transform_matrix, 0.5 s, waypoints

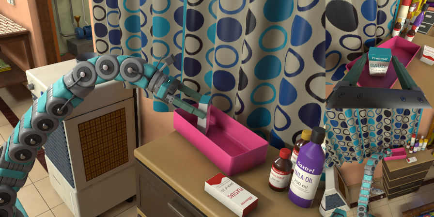R 592 -497 1053, 48 -78 -40, -85 -52 0, 68. Camera -5 -1031 1489, 56 67 -48, 77 -64 0
matrix: 0.208 -0.852 0.480 0.592 -0.337 -0.523 -0.783 -0.497 0.918 0.001 -0.396 1.053; gripper: 0.068

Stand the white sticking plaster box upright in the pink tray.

matrix: 0.206 -0.855 0.477 0.565 -0.336 -0.519 -0.786 -0.456 0.919 0.002 -0.394 1.100
